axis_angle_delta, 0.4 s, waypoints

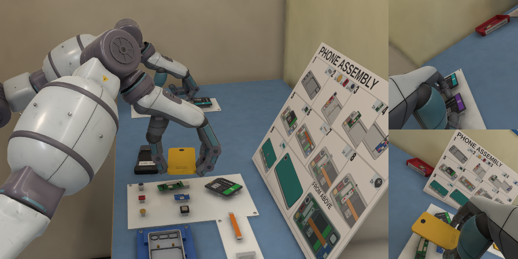R 679 -38 88, -1 0 -100, 100 -8 -1, 52, tips 21 20 153, 30 93 155, 6 94 154. L 697 500 12, 3 0 -100, -99 -14 -3, 21, tips 24 -29 134, 25 -87 136, 8 -55 93. Base. Camera 634 -887 527, 8 91 -40, 99 -10 -4

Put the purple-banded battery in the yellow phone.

right position: 0.0 0.0 0.0; gripper: 3.8; thumb: 0.0 0.6 -0.1; index: 0.0 -0.5 -0.1; middle: 0.0 -0.2 0.0
left position: 0.1 0.0 0.4; gripper: 0.6; thumb: 0.0 -0.3 -0.2; index: 0.0 0.5 -0.2; middle: 0.0 0.0 -0.5
base: 0.0 0.0 0.0
